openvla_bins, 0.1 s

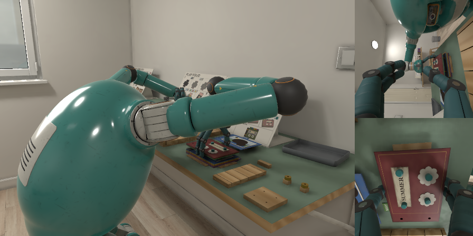R 138 115 964, -1 96 28, -85 14 -51, 114, tips 0 -67 146, 12 65 147, -12 65 148. L 16 -77 1179, 1 21 -98, 9 97 21, 39, tips 0 29 146, 12 -28 146, -12 -28 147. Base. Camera 378, 0 -97 -24

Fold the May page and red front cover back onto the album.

129 129 128 128 128 128 201 128 128 128 128 128 128 128 128 128 128 128 128 128 128 128 79 128 128 128 128 128 128 128 128 128 128 128 128
